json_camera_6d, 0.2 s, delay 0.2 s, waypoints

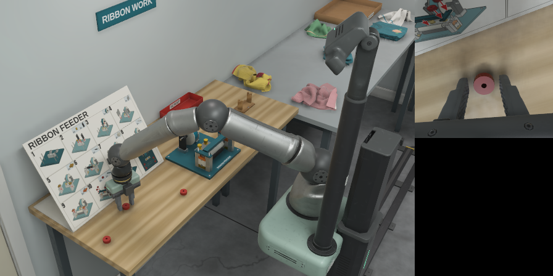R -292 237 1647, -1 81 58, 77 -36 53, 38. Base. Camera 1174, 1 -81 -58
{"arm": {"position": [-0.292, 0.237, 1.647], "rotation": [-0.641, -0.455, 0.618, 0.767, -0.365, 0.527], "gripper": 0.038}, "base": [0.000, 0.000, 0.000]}

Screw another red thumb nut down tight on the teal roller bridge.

{"arm": {"position": [-0.292, 0.237, 1.647], "rotation": [-0.635, -0.457, 0.623, 0.772, -0.360, 0.523], "gripper": 0.038}, "base": [0.000, 0.000, 0.000]}
